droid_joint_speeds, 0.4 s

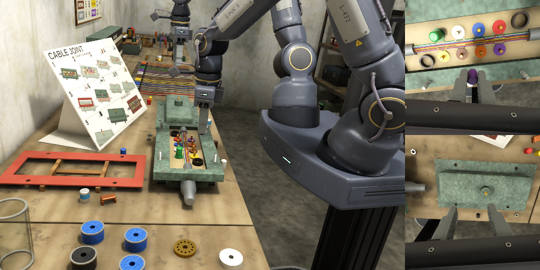R joints 12 12 -17 96 -16 63 -22, 389 -436 218, 0 0 -100, 0 -100 0, 46. L joints -39 47 2 101 -22 48 38, 377 -61 112, 0 1 -100, -34 -94 0, 15. Torso joints 586. Base. Camera 601 729 427, -25 -89 -38, -97 24 9

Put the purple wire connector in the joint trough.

[0.00, 0.00, 0.00, 0.00, 0.00, 0.00, 0.01, 0.58, -0.10, 0.34, 0.02, -0.39, 0.03, 0.07, 0.07, 0.94, 0.000, 0.000, 0.000, 0.000]
